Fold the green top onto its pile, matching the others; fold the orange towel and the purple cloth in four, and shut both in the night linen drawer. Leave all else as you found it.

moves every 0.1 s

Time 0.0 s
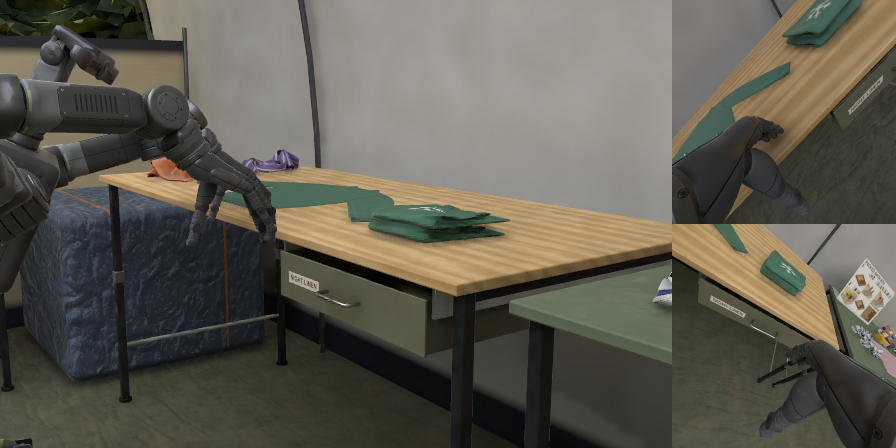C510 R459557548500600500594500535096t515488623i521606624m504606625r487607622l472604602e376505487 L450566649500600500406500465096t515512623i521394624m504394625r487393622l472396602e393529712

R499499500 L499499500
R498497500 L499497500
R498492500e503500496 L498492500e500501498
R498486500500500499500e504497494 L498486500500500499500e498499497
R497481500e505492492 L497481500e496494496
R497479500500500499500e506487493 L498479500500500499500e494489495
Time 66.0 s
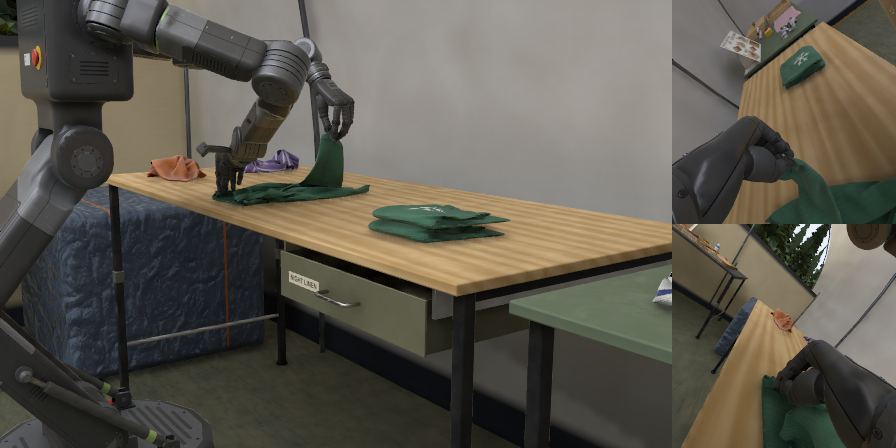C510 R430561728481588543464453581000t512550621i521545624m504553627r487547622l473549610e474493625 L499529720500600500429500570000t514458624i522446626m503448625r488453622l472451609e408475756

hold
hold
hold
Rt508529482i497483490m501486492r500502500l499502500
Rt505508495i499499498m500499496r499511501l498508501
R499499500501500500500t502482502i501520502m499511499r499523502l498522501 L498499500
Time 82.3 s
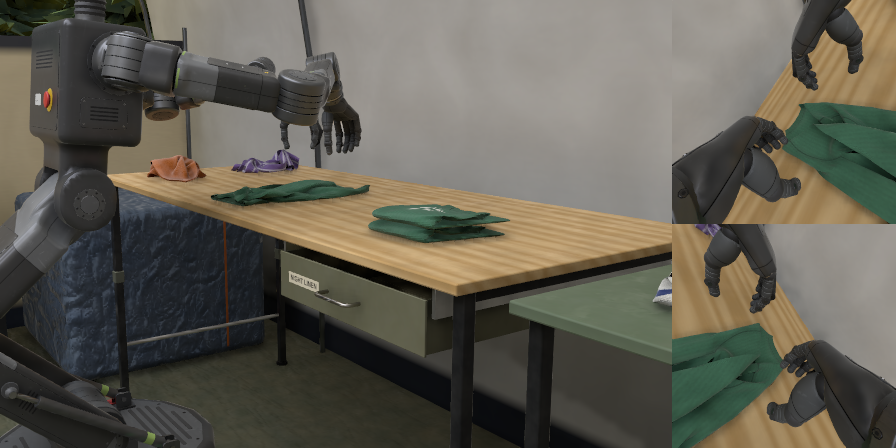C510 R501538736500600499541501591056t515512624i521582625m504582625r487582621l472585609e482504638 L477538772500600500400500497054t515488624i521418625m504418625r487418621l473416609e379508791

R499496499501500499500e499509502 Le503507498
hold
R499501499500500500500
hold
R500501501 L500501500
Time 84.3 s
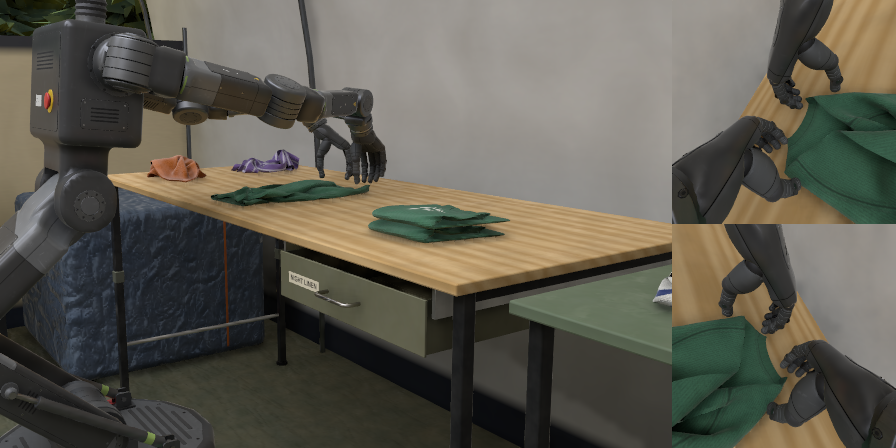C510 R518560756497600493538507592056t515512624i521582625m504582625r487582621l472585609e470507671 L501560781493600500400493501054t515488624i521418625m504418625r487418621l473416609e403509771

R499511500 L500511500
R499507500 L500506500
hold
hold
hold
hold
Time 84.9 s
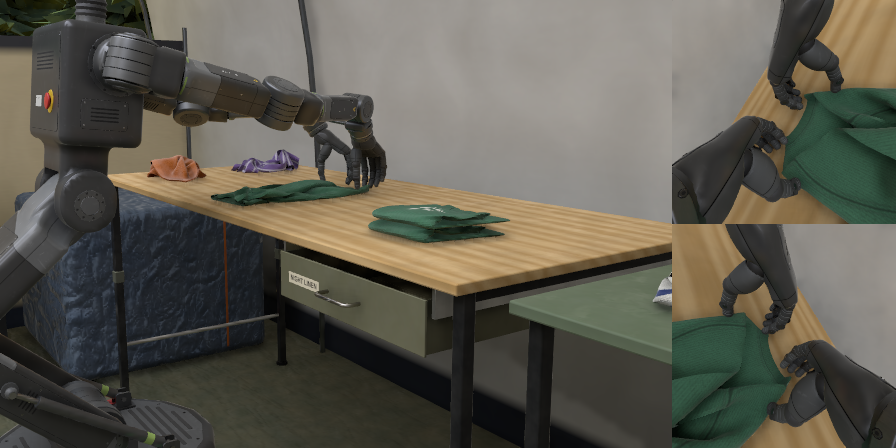C510 R519563757497600493538507592056t515512624i521582625m504582625r487582621l472585609e469508672 L501563781493600500400493501054t515488624i521418625m504418625r487418621l473416609e404510770

hold
hold
R498498498 L498498498
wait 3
L498500499
R498500499 L498501499
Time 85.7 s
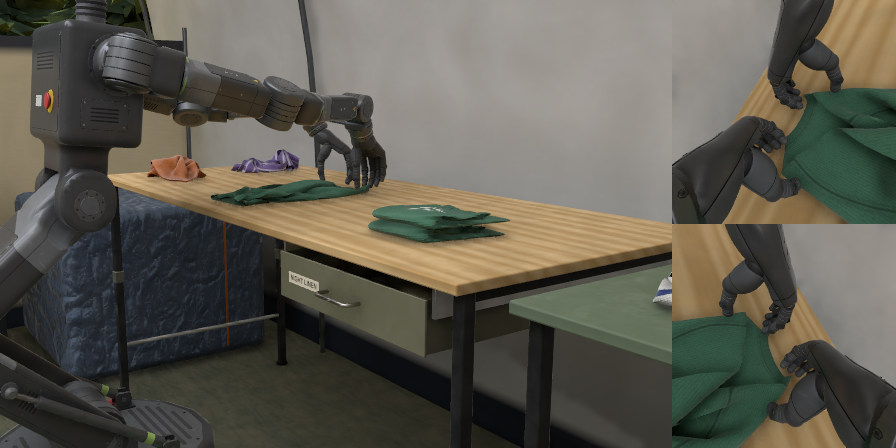C510 R518563756497600493538507592056t515512624i521582625m504582625r487582621l472585609e469508672 L501563781493600500400493501054t515488624i521418625m504418625r487418621l473416609e403511770

R498502499 L498502499
R498503499 L499502499
R498502499 L499502499
R498502498 L499502499
R498502498 L498502499
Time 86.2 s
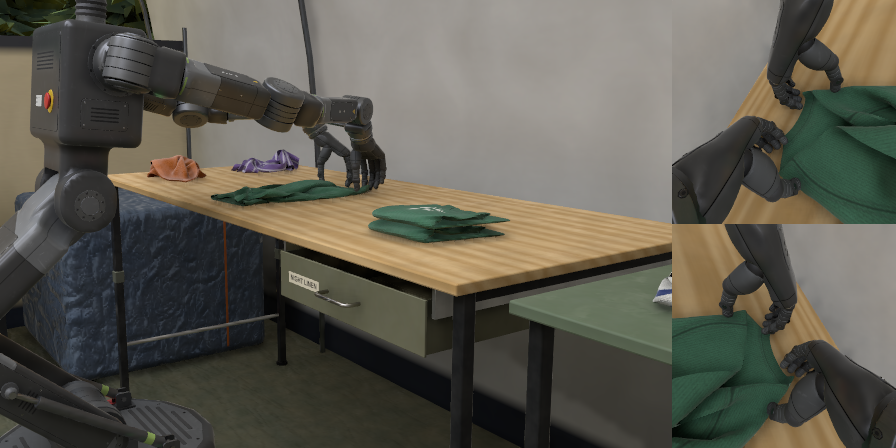C510 R518565756497600493538507592056t515512624i521582625m504582625r487582621l472585609e469509672 L501564781493600500400493501054t515488624i521418625m504418625r487418621l473416609e403511769

R499502498 L498502499
R499502499 L498502499
R498502499 L498502499
R498503499 L498503500
hold
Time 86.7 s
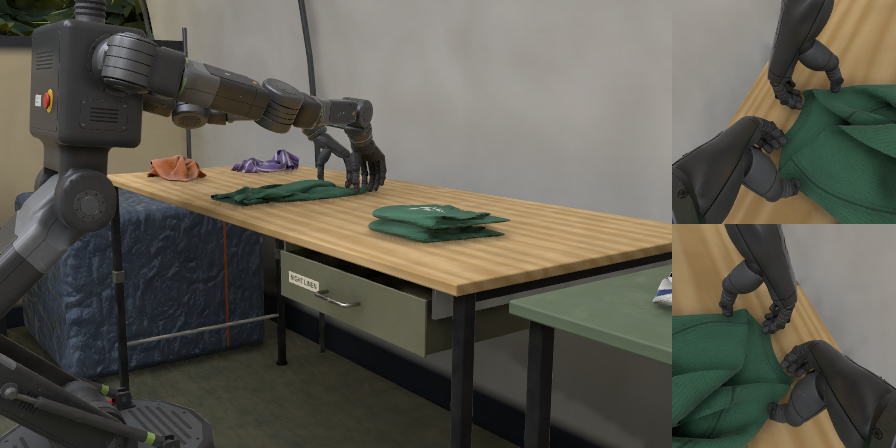C510 R518566756497600494538507592055t515512624i521581625m504582625r487582621l472585609e468509672 L501565781494600500400494501054t515488624i521418625m504418625r487418621l473416609e403512769

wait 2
R499503498
L498503499i499499501
Rt500500501
Rm500500501
Ri501502501
Rt500501500
R498504498 Li501498500
hold
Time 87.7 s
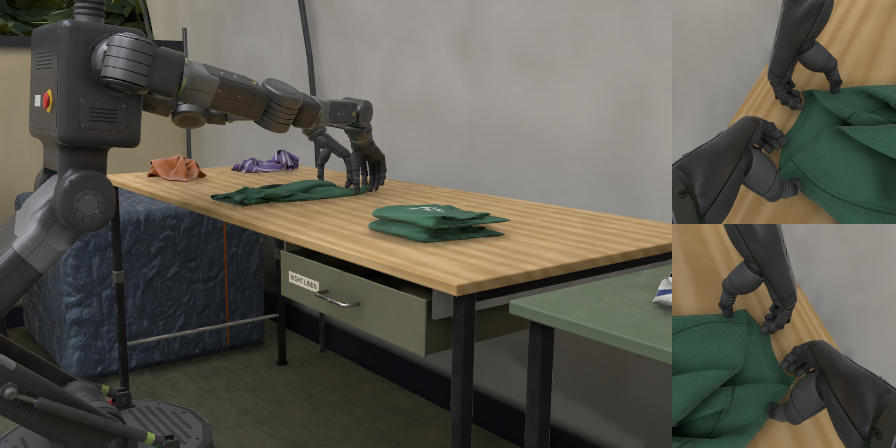C510 R518566756497600495538506592055t515512625i521581626m504582625r487582621l472585609e468509672 L501565781494600500400494501054t515488624i520419626m504418625r487418621l473416609e403512769

hold
R498504498t500504500i500496500m500495500r500495500l500495500 Lt500495500i500504500m500505500r500505500l500504500
R498503498i500495500 L497503500i500505500
R498503497t500505500m500495500r500495500l500495500 Lt500495500m500505500r500505500l500504500
R497503496t500505500i500495500m500495500r500495500l500495500 L495503500t500496500i500505500m500505500r500505500l500504500
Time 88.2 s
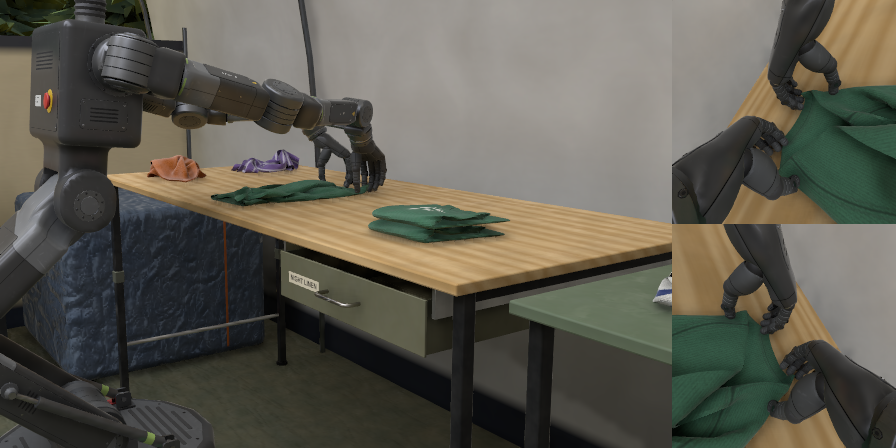C510 R518566756497600495538506592048t515515625i521580626m504577625r488576621l472579609e468510672 L501565781494600500400494501046t515483624i521421625m504424625r487423622l473421609e403512769

R497503495i500495500m500495500r500495500l500495500 Lt500496500i500505500m500505500r500505500
Rt500505500i500495500m500495500r500495500l500495500 L495502500t500496500i500505500m500505500r500505500l500504500
R498503495t500506500i500494500m500495500r500495500l500495500 L496503500t500496500i500505500m500505500r500505500l500504500
Rm500495500r500496500l501495500 L496503500t500496500i500505500m500505500r500505500
R499503495t500506500i500493500m500495500r500495500l501495500 L496503499t500495500i500505500m500505500r500505500l500504500
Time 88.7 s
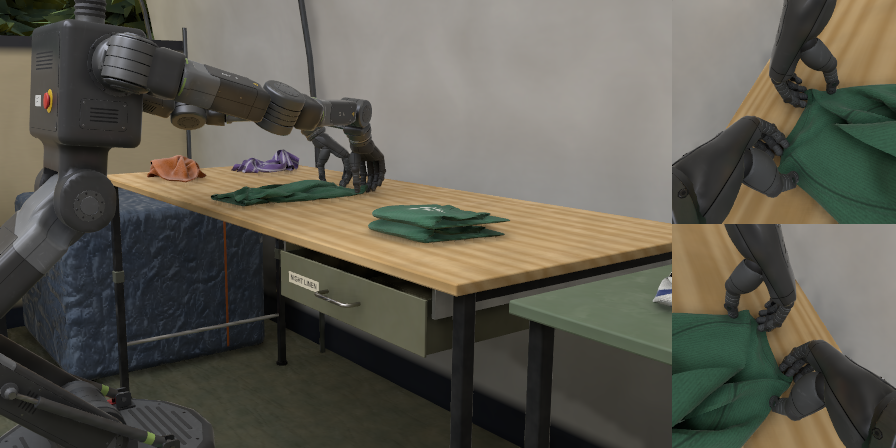C510 R518566756497600495538506592036t515521625i521576626m504569626r488569621l472570609e469510670 L500565781494600500400494501034t515478625i521427625m504432625r487432622l473427609e402513770

Rt500507499i500493499m500494499r500496500l500495500 L495503499t500495500i500505500m500505500r500505500l500504500
R498503495t500507499i500493499m500494499r500496500l500495500 Lt500495500i500505500m500505500r500505500l500504500
Rt500507500i500493500m500495500r500496500l500495500 L496503500t500495500i500505500m500505500r500505500l500505500
R498502496t500505500m500496500r500496500l500495500 L496503500t500495500i500505500m500505500r500505500l500505500
Rt500506500i500495500m500496501r500496500l500495500 L496503500t500494500i500505500m500505500r500505500l500505500
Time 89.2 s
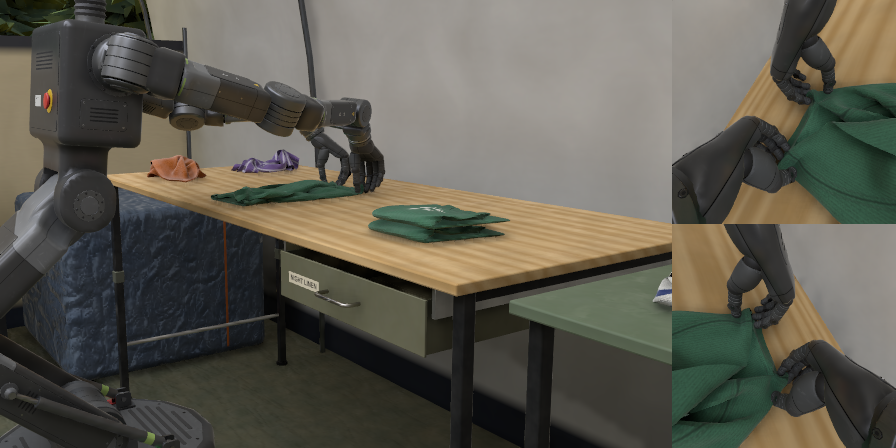C510 R517566754497600494538507592021t515528625i521568626m504561625r488562621l472562609e470511669 L499565781494600500400494501020t515471625i521433625m504440625r487439622l473434609e401513771

R499503497t500507499i500493499m500495500r500495500l500495500 L496503500t500494500i500505500m500505500r500505500l500505500
R499503497t500507499i500493499m500495500r500495500l500495500 L496504500t500494500i500505500m500505500r500505500l500506500
R499503496t500505500i500494500m500494500r500495500l500495500 L496503500t500494500i500506500m500505500r500505500l500506500
R499503496t500501500i500495500m500495500r500495500l500495500 L496503500t500493500i500506500m500506500r500505500l500506500
Ri500494500m500494500r500495500l500495500 L496504501t500493499i500506499m500506499r500505500l500506500
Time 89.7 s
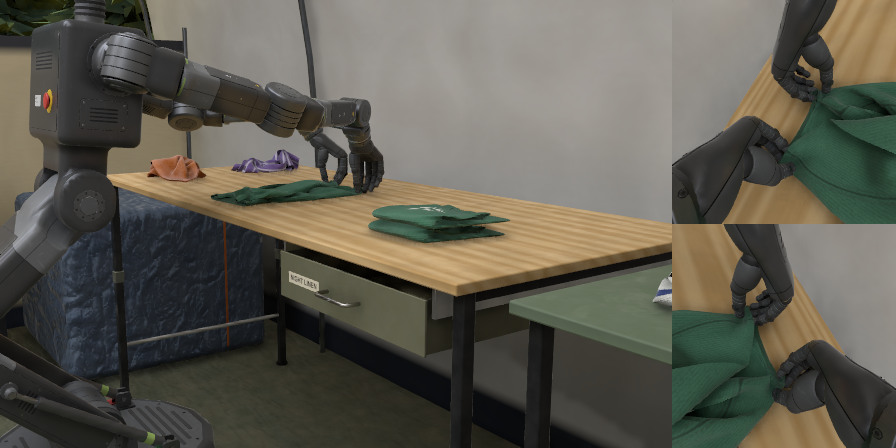C510 R517566754497600494538507592010t515532625i521561626m504553626r487554622l472554609e470511668 L498565780494600500400494501006t515464626i521440626m504447626r487447622l473443610e400514772

Rt500500499i500493499m500494499r500495500l500495500 L497504501t500492499i500507499m500506499r500505500l500506500
Ri500492499m500494499r500495500l501495500 Lt500494499i500507499m500506499r500505500l500506500
Ri500492499r500495500 Lt499496499l500505500
R499504498i500493499 Li500506500m501503499
Ri499492499 L497503501t501479493i499510497m501506497
